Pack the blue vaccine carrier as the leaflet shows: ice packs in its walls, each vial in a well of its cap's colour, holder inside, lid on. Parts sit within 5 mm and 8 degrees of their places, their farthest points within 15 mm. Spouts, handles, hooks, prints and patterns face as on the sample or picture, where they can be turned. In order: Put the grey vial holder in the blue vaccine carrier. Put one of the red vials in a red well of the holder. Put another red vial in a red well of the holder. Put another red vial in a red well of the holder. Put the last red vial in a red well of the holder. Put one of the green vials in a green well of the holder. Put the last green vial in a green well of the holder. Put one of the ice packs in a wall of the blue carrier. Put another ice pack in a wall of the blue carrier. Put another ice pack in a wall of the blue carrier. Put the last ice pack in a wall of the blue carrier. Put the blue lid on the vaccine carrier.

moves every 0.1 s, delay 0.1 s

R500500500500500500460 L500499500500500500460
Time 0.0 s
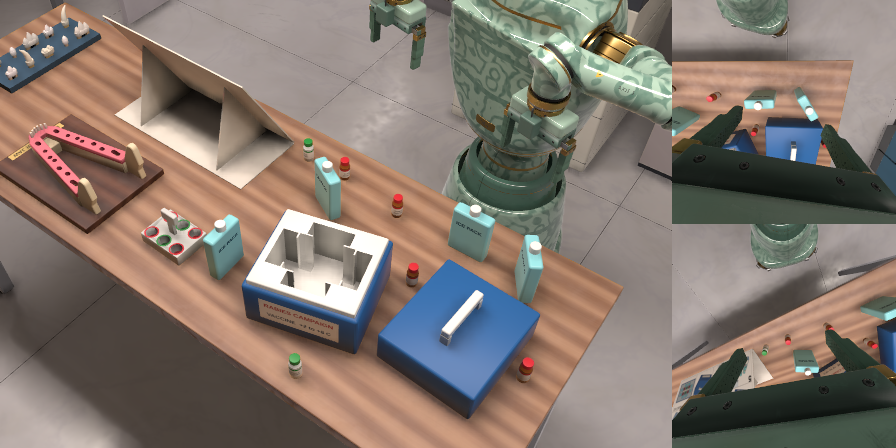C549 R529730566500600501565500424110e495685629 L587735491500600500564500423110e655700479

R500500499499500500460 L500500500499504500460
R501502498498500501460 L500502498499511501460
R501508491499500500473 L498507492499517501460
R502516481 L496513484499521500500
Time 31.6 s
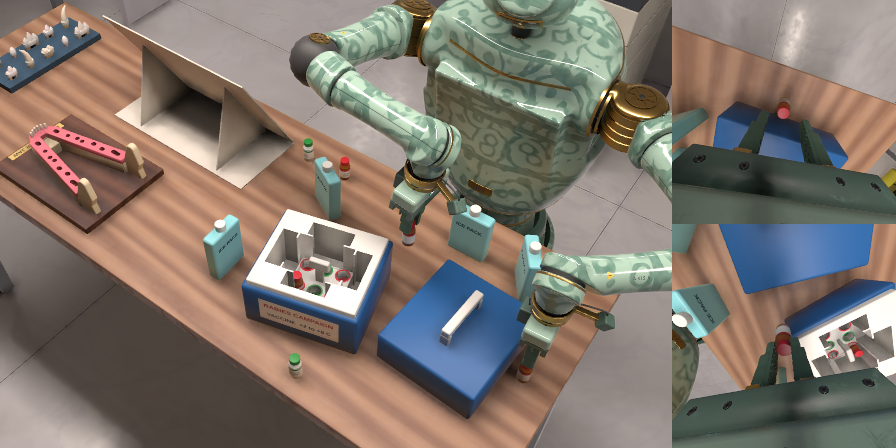C549 R530755474492599506431499428019e487701527 L585784419500600500448500415044e655729434

R446491501498526500500 L500505501
R439499502500526500500 L500501500
R437502502502525500500
R440506503503523500500
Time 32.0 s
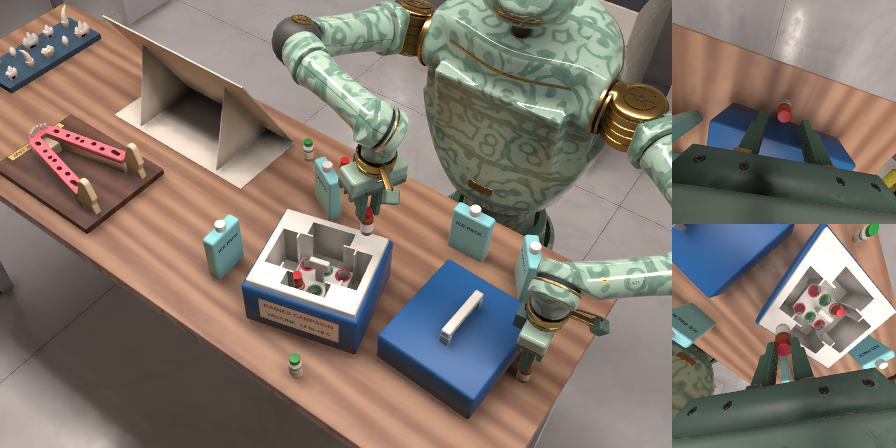C549 R507751474495600507409498459019e478701537 L585787419500600500448500415044e656730434

R445510503503520501500
R461514502504516501500
R478515502504512500500
R492511501502507500500
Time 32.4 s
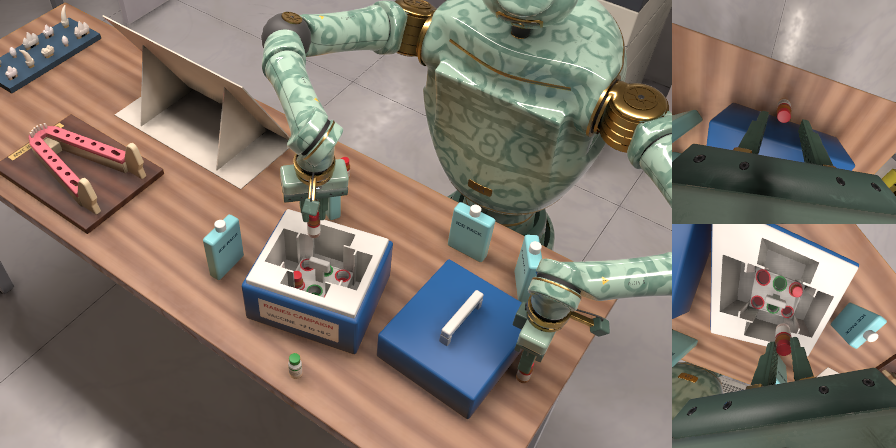C549 R487756475498599513401500486019e475705539 L585787419500600500448500415044e656730434

R498505501
hold
R501500500
hold
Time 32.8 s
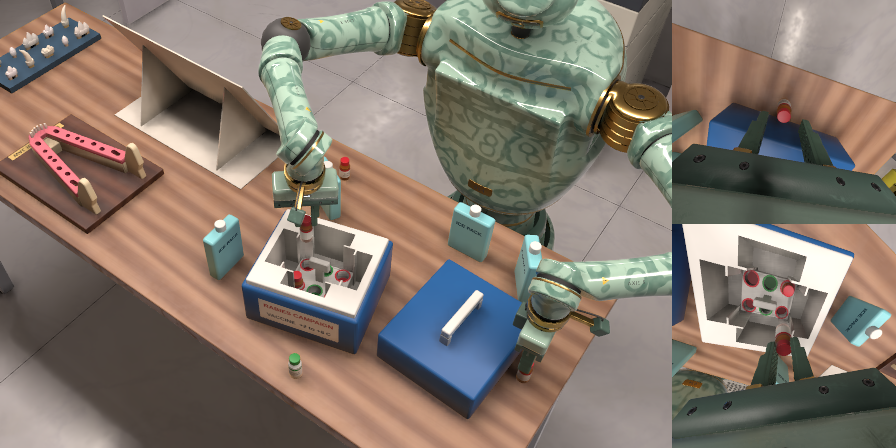C549 R486758475499599514400500490019e475705539 L585787419500600500448500415044e656730434

hold
hold
R501501501 L500502500
R501505501499499500500 L500505500
R500514501 L501511501
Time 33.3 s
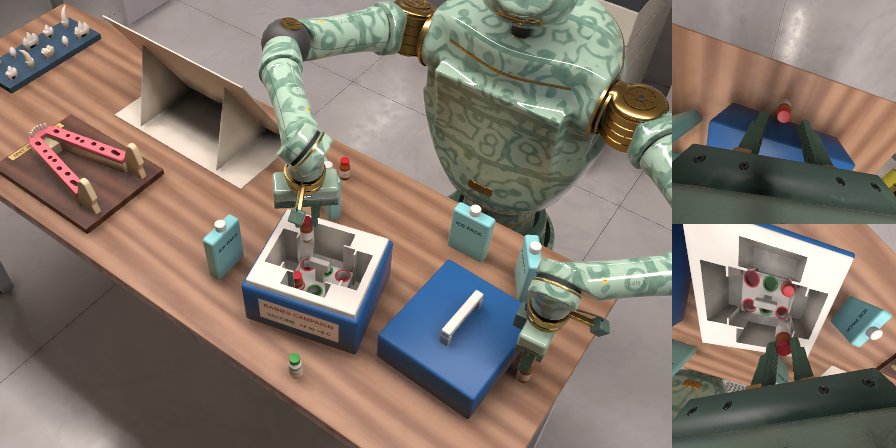C549 R486759475498599514401500490019e475706539 L585787419500600500448500415044e655730434

R500524501 L501515501
R501536501 L501512500
R501541500 L500506500500500500472
R500535500 L500502500
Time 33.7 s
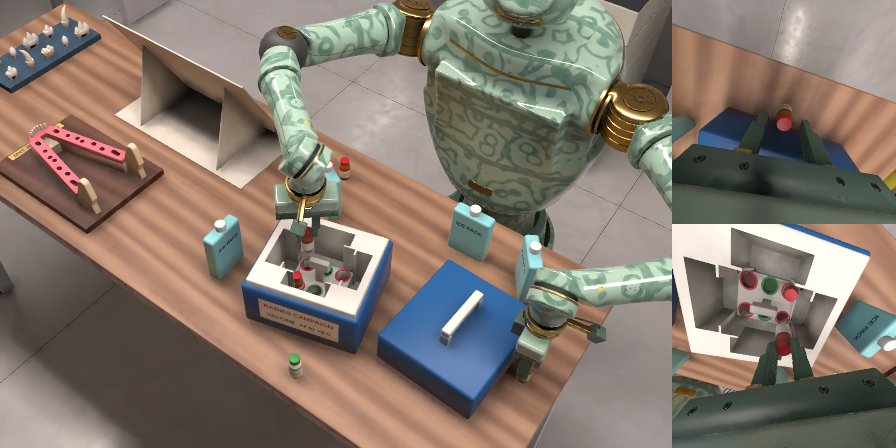C549 R486771475499599513401500489019e473714539 L585792419500600500448500415044e655733434

R500525501
R501519501
R501517501
R500512500 L501500501500500500494
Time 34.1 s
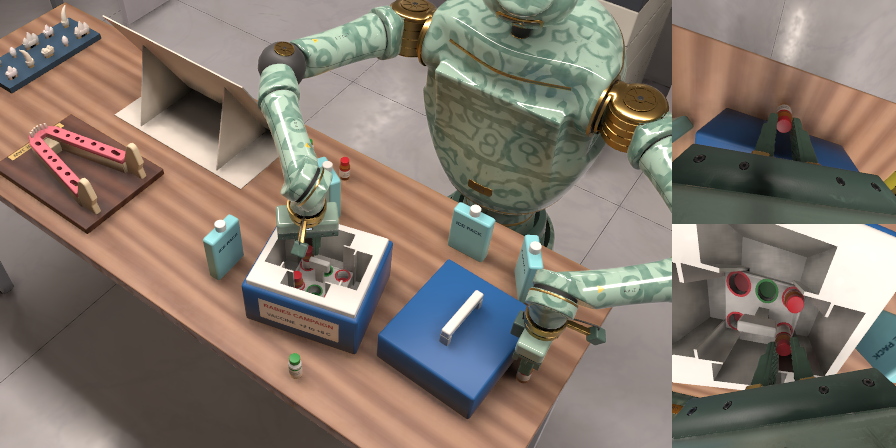C549 R486782475498599513401500489019e473720538 L585793419500600500448500415019e655733434

R500505500
hold
R501500501
hold
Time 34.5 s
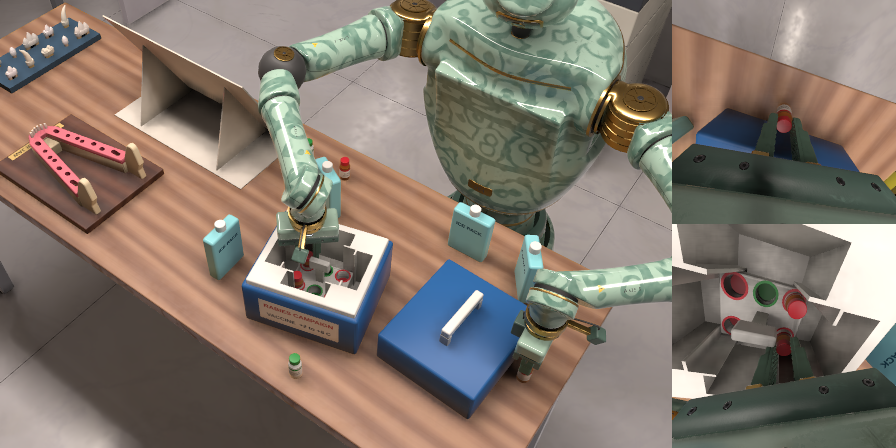C549 R486784475498599513401500489019e473721538 L585793419500600500448500415019e656733435

hold
R500500500500500500510 L500498500
R500500500500500500506 L500495500
L500487500500503500500
L500477501500507500500
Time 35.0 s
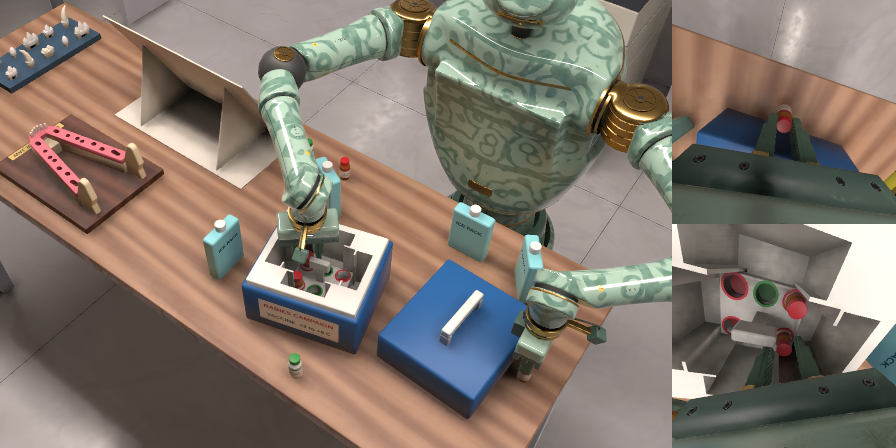C549 R486784475498599513401500489025e473721538 L585792419500600500447500415019e656732434

R500498501 L500462501500515500500
R500495501 L499450502500524500500
R500485501 L496446505500532500500
R500474501 L493447509500536500500
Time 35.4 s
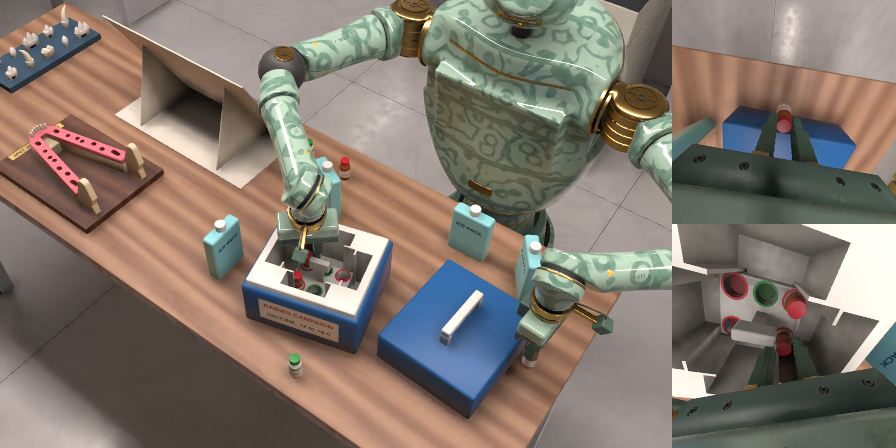C549 R486783475498599513401500489025e473719538 L585775419500600500427500432019e655724434

R500458501499500500500e500480504 L489450512499538501500
R499445502498500500519 L487454513497538501500
R495439507496500501500 L489464511496537501500
R491439513493500502500 L493476507496535501500
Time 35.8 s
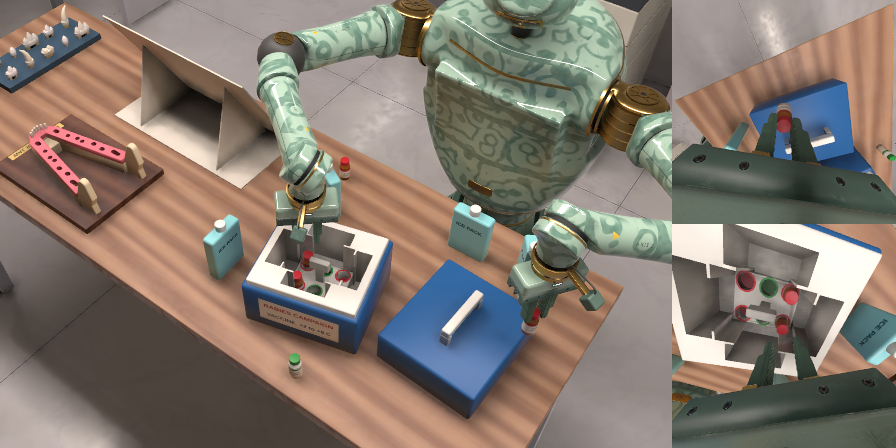C549 R485764475498599511401499489043e472708542 L580754424499600497402498481019e650717433

R486443521489499504500 L496487504497530501500
R481446527487499506500 L498494502498524501500
R479451530486500507500 L500498502499514500500
R480456529487500507500
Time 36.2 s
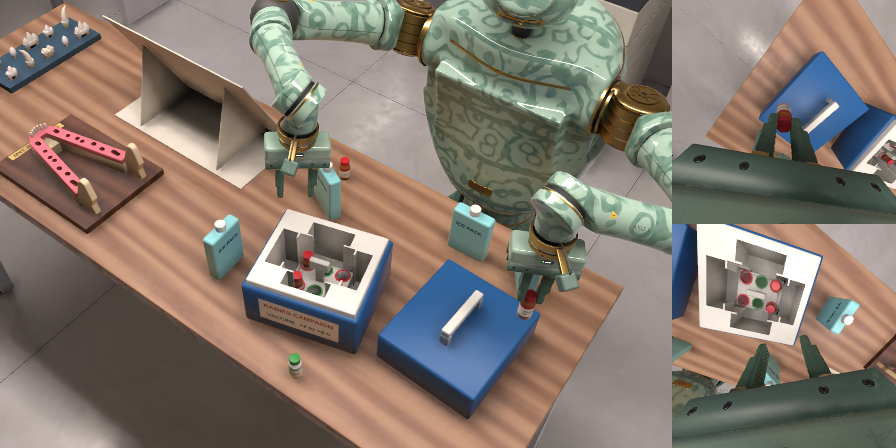C549 R479741485491599494401491489044e467698560 L578750425496600495402497522019e649718433

R485467523490500506500
R490477515493500504500
R495487507495500502500
R497494503497500501500
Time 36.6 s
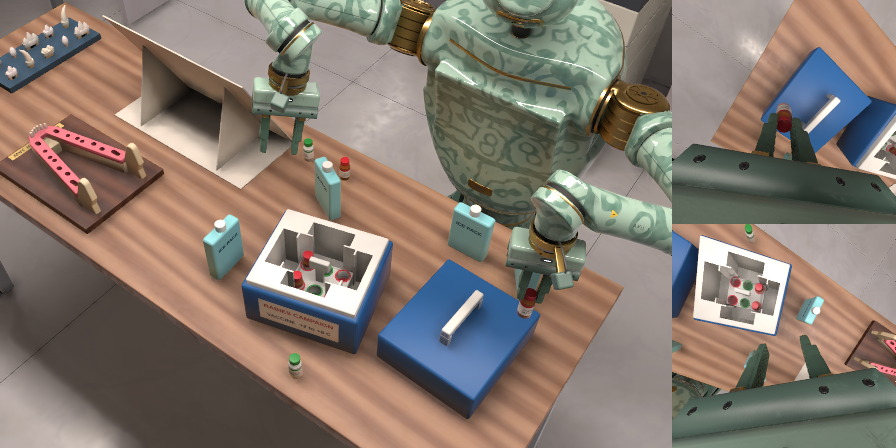C549 R473728493484597480402482491044e466696572 L579750426496600495403498523019e649718433

L500499500
hold
hold
hold
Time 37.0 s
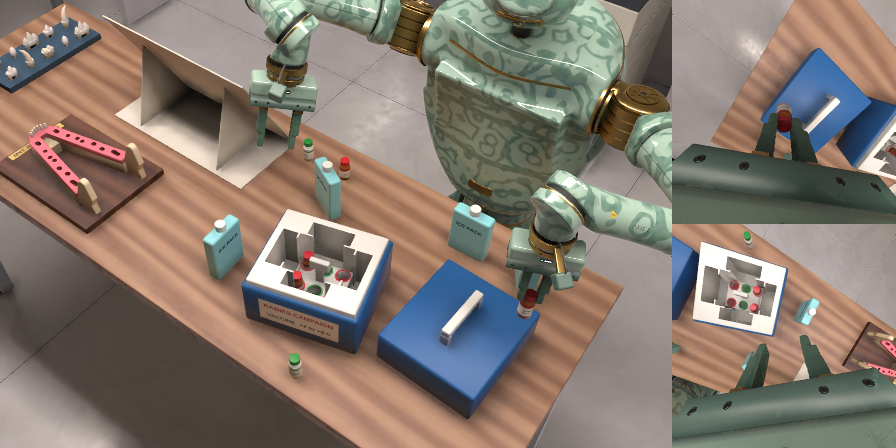C549 R472727493484596478402481491044e466696573 L578750425496600495403498523019e649718433

B500500497
B500500488
B500499475
B500499461
B500499449
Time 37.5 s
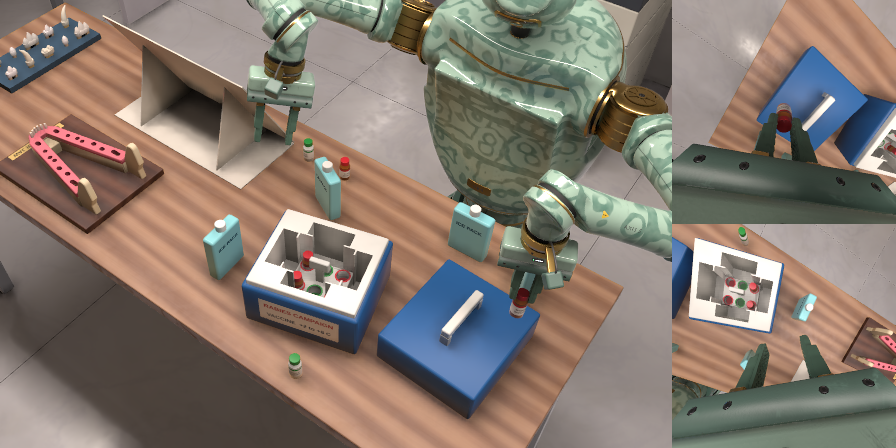C549 R469727500482596479402481496044e466696582 L571750427496600495404497528019e640718430

B499499439
B499499432
B500499426
B500499423
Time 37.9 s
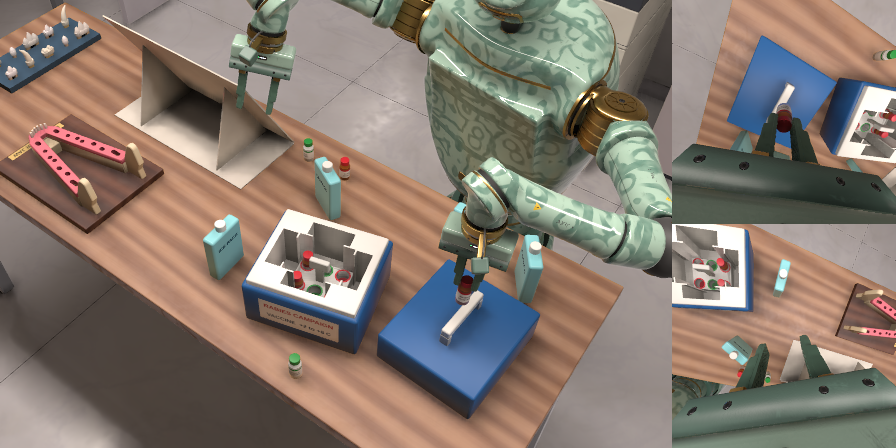C549 R459727526479596483403481514044e471696609 L546750435495600496411498545019e612718426

B500498422
B500498424
B500498429
B499499437
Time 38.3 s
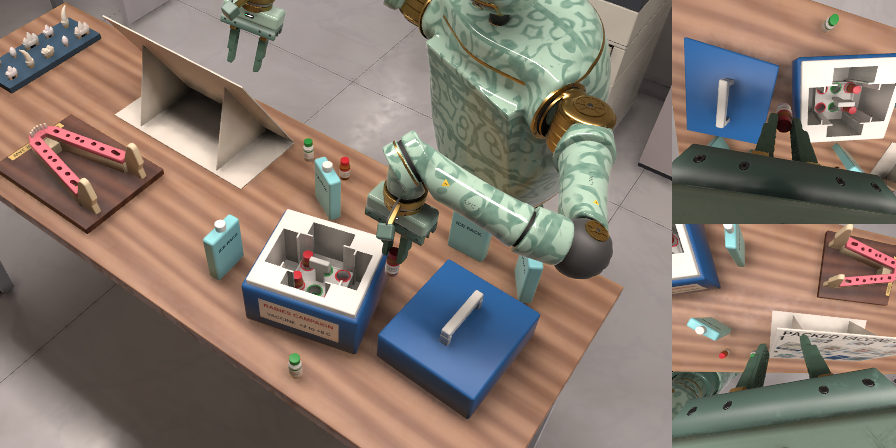C549 R452727560476596488408481536044e483696637 L517750452494600497423498564019e580718428

B499499447
B500499458
B500499470
B500500483
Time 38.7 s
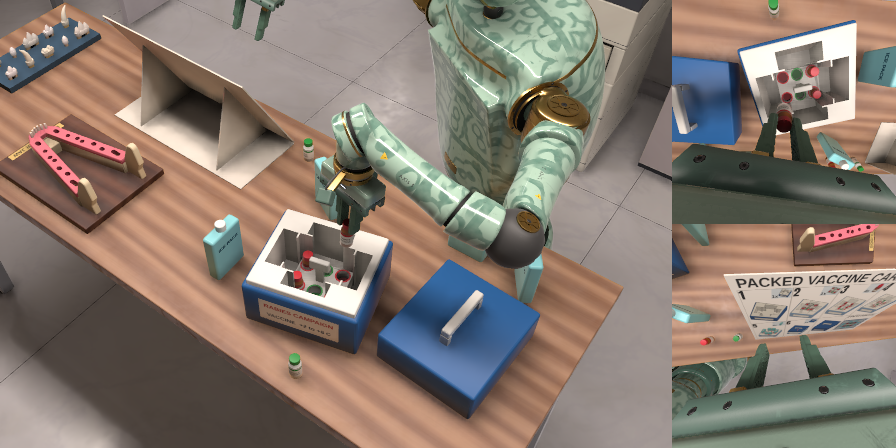C549 R453727582474596491415481549044e493696652 L501749466494600498433498574019e562718432

hold
hold
hold
hold
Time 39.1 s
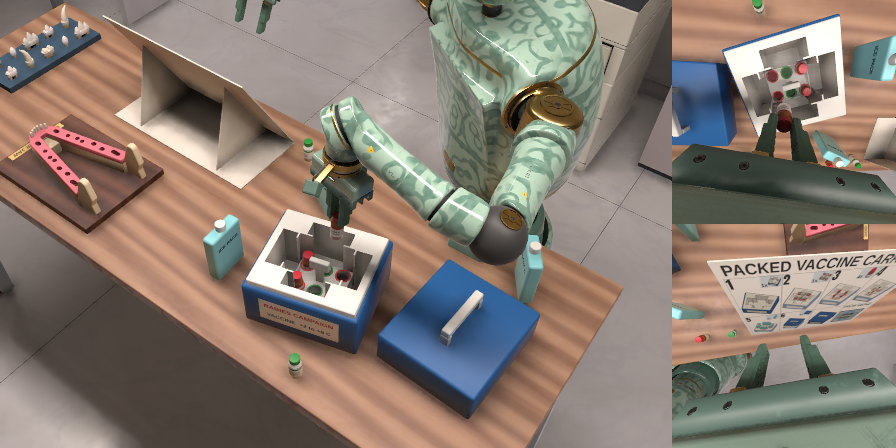C549 R453727585474596492416481550044e494696653 L499750467494600498435497576019e561718433

hold
hold
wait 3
L501501500500500499500
L502504500501499498500
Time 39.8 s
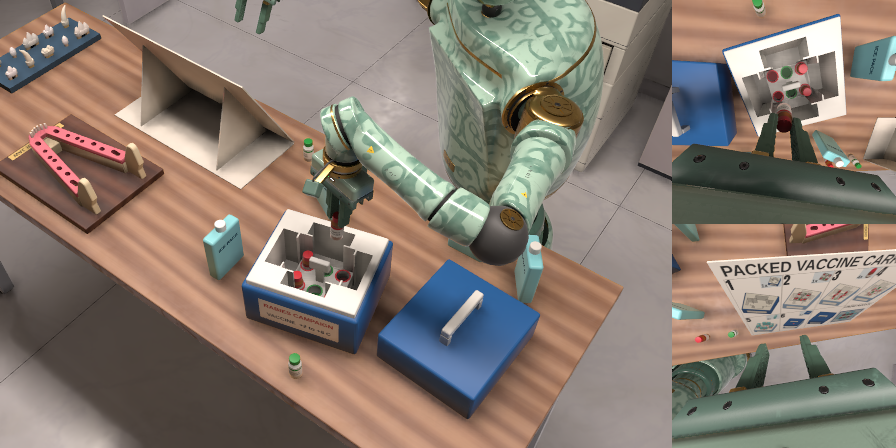C549 R453727585474596492416481550044e494696653 L499750468494600498435498576019e561718433

L504513500501499497500
L506524499501499497500
L506536498
L504544498500500498500
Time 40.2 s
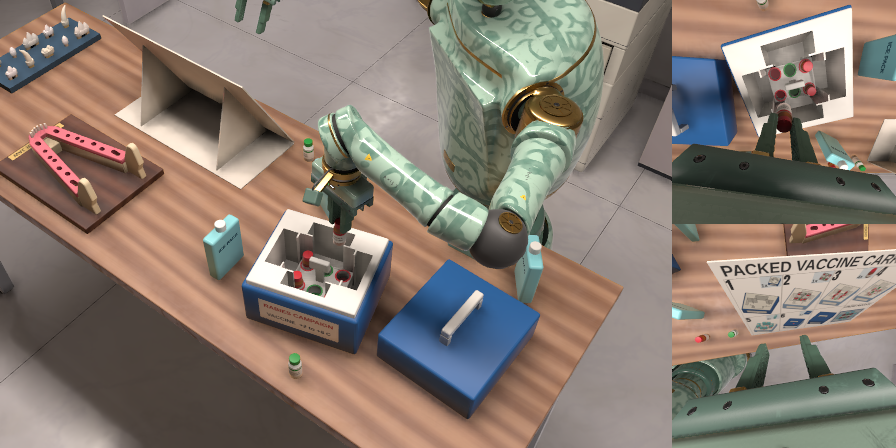C549 R453727585474596492416481550044e494696653 L501757467498600499433499575019e562723432

L503546500
L501544501
L501534500
L501524500
